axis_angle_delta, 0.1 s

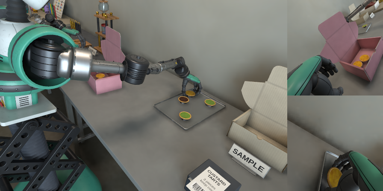R 739 -362 20, -2 -13 -99, 90 -44 4, 53, tips 15 8 124, 21 73 126, 4 78 126, -13 72 122, -27 71 109. L 430 304 170, 12 -28 -95, -67 68 -29, 40, tips 14 -19 124, 21 -74 125, 4 -74 125, -13 -75 121, -28 -76 109. Base. Camera -153 -807 594, 62 56 -54, 70 -72 5

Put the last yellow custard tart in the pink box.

right position: 0.0 0.0 -0.1; rotation: -0.46 -0.89 0.03 0.1; gripper: 3.7; thumb: 0.0 0.6 0.0; index: 0.0 -0.2 -0.1; middle: 0.0 -0.2 -0.1; ring: 0.0 -0.2 0.0; little: 0.0 0.0 0.0
left position: 0.0 0.0 0.0; thumb: 0.0 0.0 0.0; index: 0.0 0.0 -0.1; middle: 0.0 0.0 -0.1; little: 0.0 0.0 0.0
base: 0.0 0.0 0.0
